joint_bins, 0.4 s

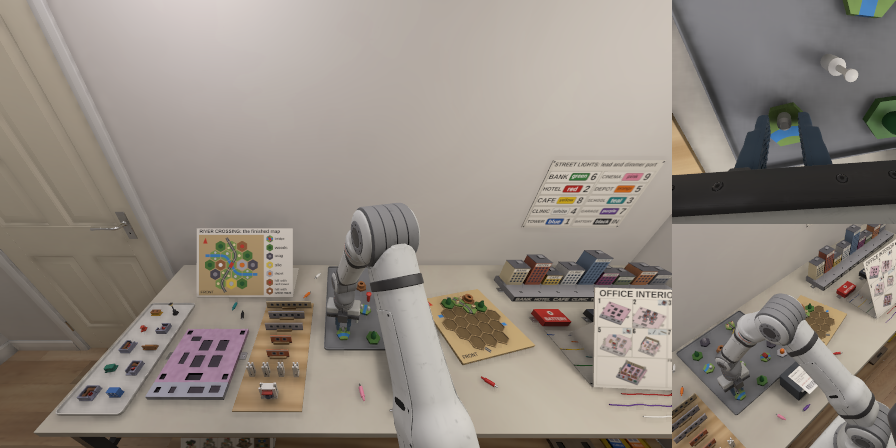R joints -15 40 112 0 29 22, 540 125 38, 0 0 -100, -14 -99 0, 27. Torso joints 493. Base. Camera 15 150 770, 87 0 -50, 0 -100 0

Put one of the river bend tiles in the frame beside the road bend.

128 131 128 128 125 128 62 128 128 128 128
